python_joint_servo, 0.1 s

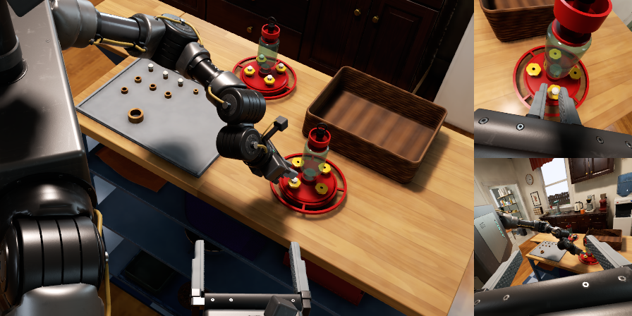R joints -18 56 61 142 -49 47 -85, 301 -306 1376, 30 95 -7, 95 -30 -1, 110. L joints 58 20 -84 95 -55 -72 -40, 601 112 974, 70 6 -71, 9 -100 0, 21. Torso joints 912. Camera 117 -651 1985, 28 61 -74, 94 -33 7
right.servo_j([-0.317, 0.979, 1.073, 2.477, -0.851, 0.820, -1.486])
right.gripper.move(0.110)
left.servo_j([1.012, 0.356, -1.459, 1.652, -0.966, -1.249, -0.691])
left.gripper.move(0.021)
torso.move(0.912)

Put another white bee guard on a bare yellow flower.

right.servo_j([-0.315, 0.981, 1.071, 2.482, -0.848, 0.814, -1.480])
left.servo_j([1.041, 0.559, -1.510, 1.857, -0.900, -1.194, -0.746])
left.gripper.move(0.024)
